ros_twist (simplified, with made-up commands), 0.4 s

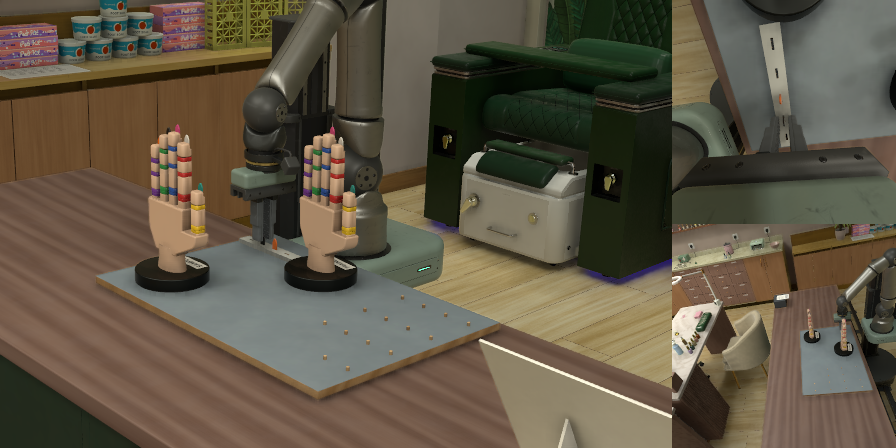R 127 -311 45, 0 0 -100, -6 -100 0, 13. Base. Camera 1578 -1544 670, -68 67 -30, 69 72 3

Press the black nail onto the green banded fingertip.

twist: {linear: {x: 0.000, y: 0.000, z: 0.000}, angular: {x: 0.00, y: 0.00, z: 0.00}}
gripper: {position: 0.000}
cmd_vel: {linear: {x: 0.000, y: 0.000}, angular: {z: 0.000}}
